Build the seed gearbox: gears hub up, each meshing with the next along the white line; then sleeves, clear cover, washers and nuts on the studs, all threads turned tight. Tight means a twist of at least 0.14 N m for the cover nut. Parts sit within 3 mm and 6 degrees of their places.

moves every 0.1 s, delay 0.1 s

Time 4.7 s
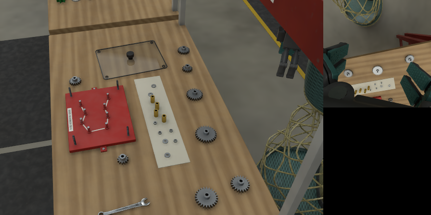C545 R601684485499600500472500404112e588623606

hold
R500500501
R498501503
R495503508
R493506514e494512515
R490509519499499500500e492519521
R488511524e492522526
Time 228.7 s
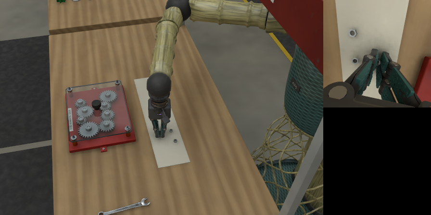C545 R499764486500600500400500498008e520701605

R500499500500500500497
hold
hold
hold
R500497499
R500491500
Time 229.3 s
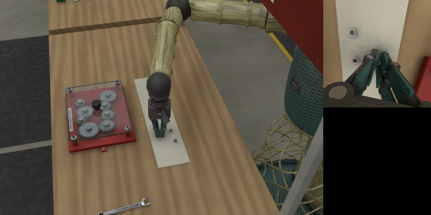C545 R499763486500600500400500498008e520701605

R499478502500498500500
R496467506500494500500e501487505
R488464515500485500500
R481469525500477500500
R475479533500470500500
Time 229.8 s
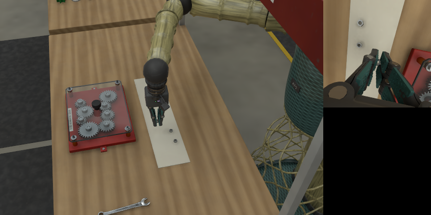C545 R495749491500600499402500482008e521695608

R473490537500465500500e510495525
R470496539500463500500e511500524
R470500539500462500500e511502523
R470500539500462501500e511501522
R471500540500462501500e511500521
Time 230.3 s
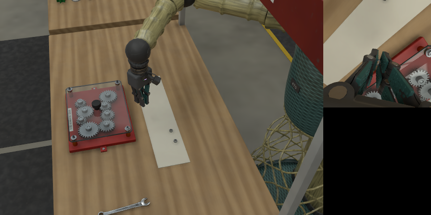C545 R479745512501600500435500424008e527692621

R471499540500462501500e510498519
R471500539500462501500e510498518
R470500539500462501500e509499515
R471500538500463500500e508500513
R474501536500466500500e507501511
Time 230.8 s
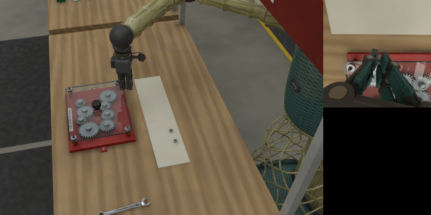C545 R463745534500600500501500400008e532692632

R478503530500470501500e505501508
R484504520500479501500e503501505
R491504511501489501500e502501502
R497502504501495501500e500502500
hold
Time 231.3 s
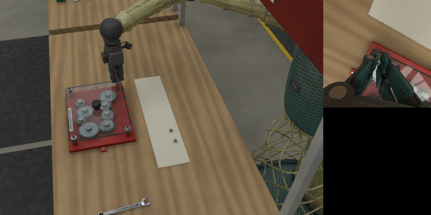C545 R454747547501600500541500409008e535693636

hold
hold
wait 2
R500500500
R500502500
R500503499
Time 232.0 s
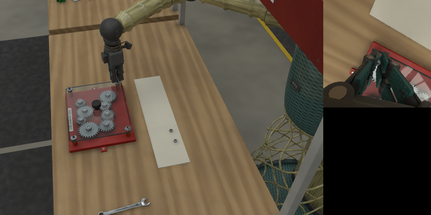C545 R454747547500600500541500409008e535693636

R501504499
R501503499
R501503500
R500503500
hold
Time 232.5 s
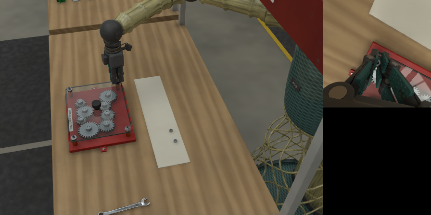C545 R454749547500600500541500409008e535694636

hold
R500502499500506500500
R500502499500513500500
R500502499500521500500
R500502499500529500500
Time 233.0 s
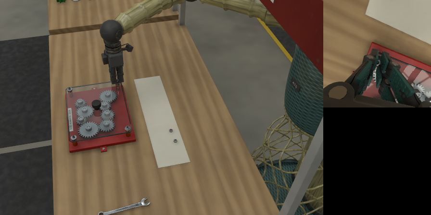C545 R454749547500600500529500404008e535694636

R500502499500538500500e500504500
R500502499501546499500
R500502499501550499500
R500502499500551500500
R500502499500552500500e500502500
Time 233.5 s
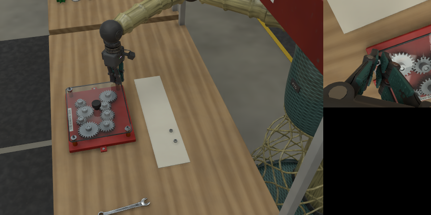C545 R454749547500600500460500409008e535694636

R500502499501552500500
R500502499501552500500e501503501
R500502499500552500500
R500502499500552500500
R500502499500552500500
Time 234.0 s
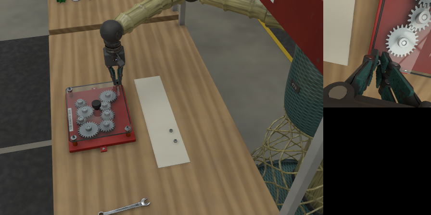C545 R454749547500600500400500492008e535694636

R500502499500552499500
R500502499500552499500
R500502499501552500500
R500501499501552500500
R500501499500551499500
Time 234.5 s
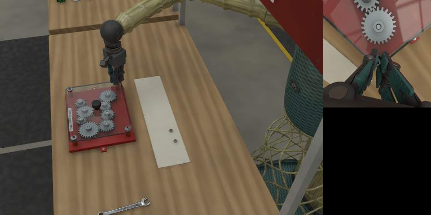C545 R454749547500600500438500579008e535692636

R500501499500552499500
R501501499501552500500
R500501499501552500500
R500501499500552499500
R500500499500551500500
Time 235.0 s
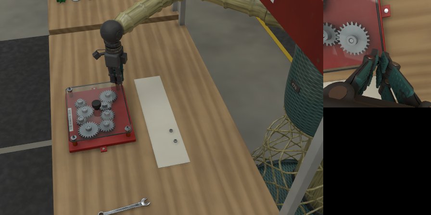C545 R454749547500600500531500595008e535690636

R500500499501551500500
R500500499501551499500
R500500499500551499500
R500500499500551500500
R501500499501551500500
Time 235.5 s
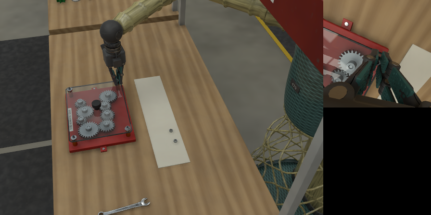C545 R454749547500600500596500527008e535688636

R500499499501545500500
R500499499500536500500
R500499499500525500500
R500499499500516500512
hold
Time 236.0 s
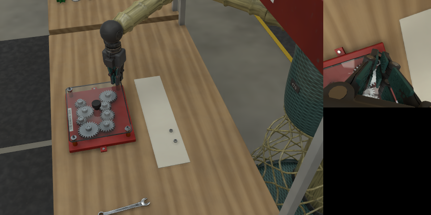C545 R454749547500600500593500463008e535686635

R500499499500498500500
R501500500500489500500
R501500500500480500500
R501500500500469500500
R500500499500459500500
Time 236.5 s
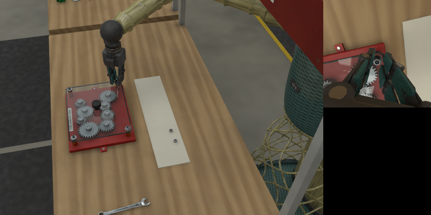C545 R454749547500600500598500478020e535685636

R500500499500454500500
R500499500500452500500
R500499500500451501500
R501499500499450501500
R501499500499450500500
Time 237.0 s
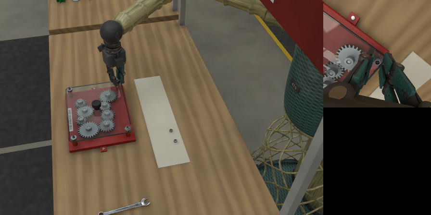C545 R454749547499600500578500563020e535684635

R500499499500451500500
R500500499500451500500
R500500499500450500500
R500499500500450501500
R501499500499451501500
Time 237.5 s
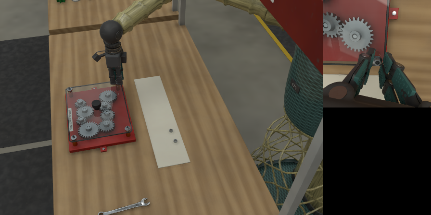C545 R454749546500600500494500600020e535684635

R501500500499451500500
R500500499500450500500
R500499499500450500500
R500499499500451500500
R501499500500451500500
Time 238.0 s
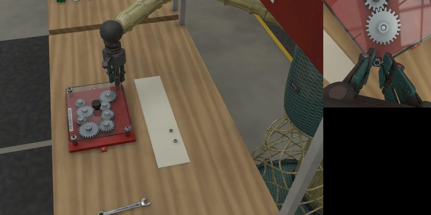C545 R454749547500600500416500554020e535683635

R501500499499451500500
R500500499499451500500
R500500500500450500500
R500499500500450501500
R501499499499451501500
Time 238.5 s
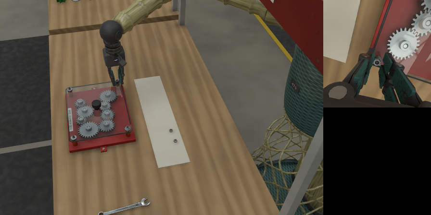C545 R454749547500600500407500463020e535683635

R501500499500451500500
R500500500500451500500
R500500499500452500500
R501499500500455500500
R501499500500464500500
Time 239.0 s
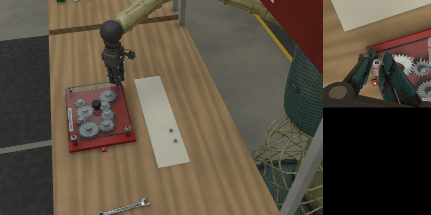C545 R454749546500600500474500404020e535683635

R500500499500474500480
R500500499500486500500
hold
hold
R501499499500500500500
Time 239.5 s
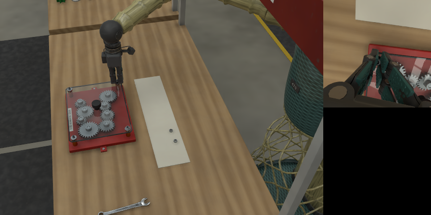C545 R454749547500600500506500400008e535682635

hold
R500499499500503500500
R500499499500508500500
R500499500500516500500
R500499500500525500500
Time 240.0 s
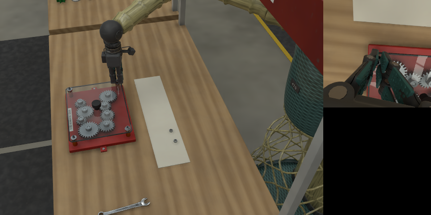C545 R454749547500600500498500400008e535682635

R500499500501533500500
R500499499501541500500
R500499499501547500500e500501500
R500499499501549500500
R500499500501550500500
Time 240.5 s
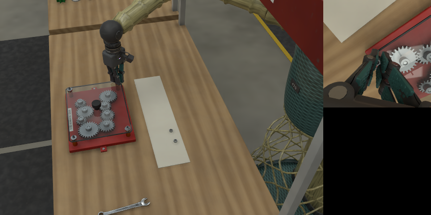C545 R454749547500600500431500428008e535681635

R500499499501550500500
R500499499501549500500
R500499499501549500500e501499501
R500499499501549500500
R500499499500550499500
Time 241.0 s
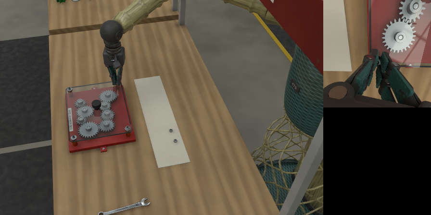C545 R454749547500600500401500514008e535680635

R500499499500550499500
R500499499501549500500e500497499
R500499499501549500500
R500499499501549499500
R500499499501550499500e500497499
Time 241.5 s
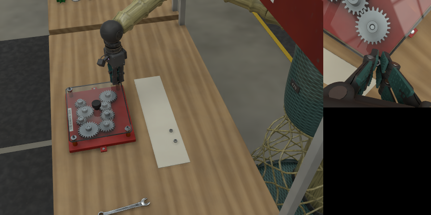C545 R454749547500600500454500589008e535678635

R500499499501550499500
R500499499500549500500
R500499499501549500500e500499500
R500499499501550499500
R500499499500550500500
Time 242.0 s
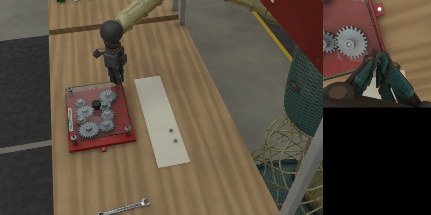C545 R454749547500600500545500589008e535677634

R500499499500549500500
R500499499501549500500
R500499499501549500500e500498499
R500499499501550500500
R500499499501547500500
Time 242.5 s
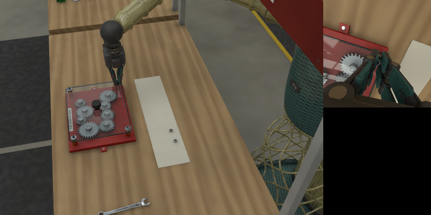C545 R454749547500600500599500516008e535675634

R500499499500540499500
R500499499500530499500
R500499499501521500500
R500499499500512500512
R500499499500503500500e500504501
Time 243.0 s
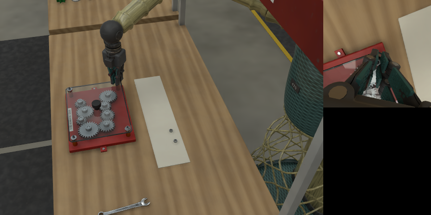C545 R454749547500600500590500457008e535673633

R501500499500493500500
R501501500500484500500
R500499500500475500500
R500499500500464500500
R501500499500456500500
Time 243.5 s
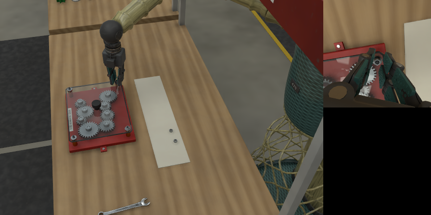C545 R453749547500600500599500484020e535674634

R501500499500452501500
R500499500500451501500e500507502
R500499500500451500500
R501500500499450500500
R500500499499450500500
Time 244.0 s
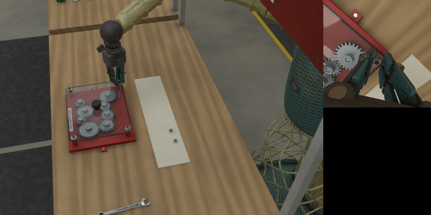C545 R454749547500600500572500569020e535676634

R500499499500451500500
R500499499500451501500
R501499500499450501500e501506503
R501499500499451500500
R500500500500451500500
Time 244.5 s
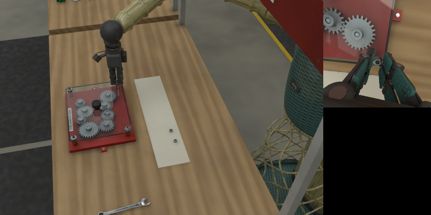C545 R454749547500600500486500599020e535677635

R500500499500450500500
R501500499500451500500e500506501
R501499500499451500500
R500500500499450500500
R500500499500450501500
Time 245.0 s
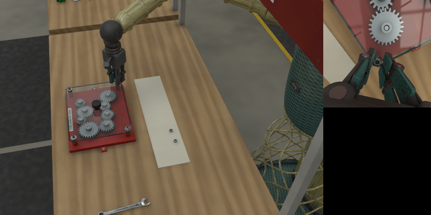C545 R454749547500600500412501547020e535680635

R500500499500451501500
R500499500499451500500e501504502
R500499500499450500500
R501500500500451500500
R501500499500451500500
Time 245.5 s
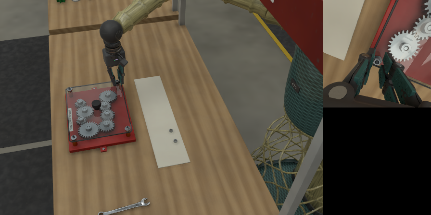C545 R453749547500600500411500455020e535681635

R500499499500451501500e499504499
R500499500500451501500
R501500500500453500500
R500499499500459500500
R500499499500469500500
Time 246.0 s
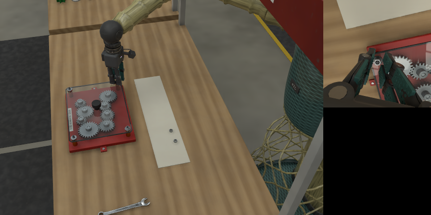C545 R454749547500600500480500402020e535682635

R500499499500481500480
R501499500500491500500
hold
hold
hold
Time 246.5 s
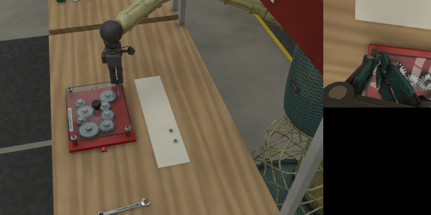C545 R454749547500600500506500400008e535682635

hold
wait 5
R501498499500506500500e501503502
R501498499500513500500
R501498499500521500500
R501498499500529500500
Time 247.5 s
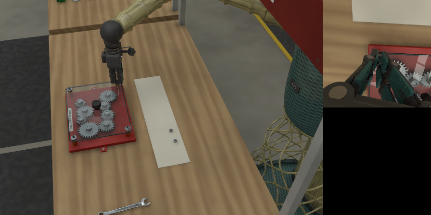C545 R454749547500600500496500400008e535682635

R501498499500538499500
R501498500500546499500e500500500
R501498499500549499500
R501498499501549499500
R501499499501549499500
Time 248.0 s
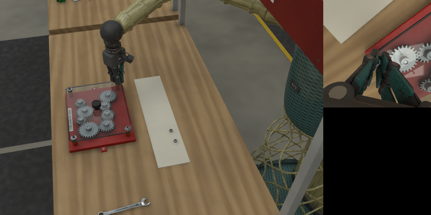C545 R454749547500600500429500430008e535681635

R501499499500550500500e500499500
R501499500500550500500
R501499500501549499500
R501499499501549499500
R501499499500549500500e500499500
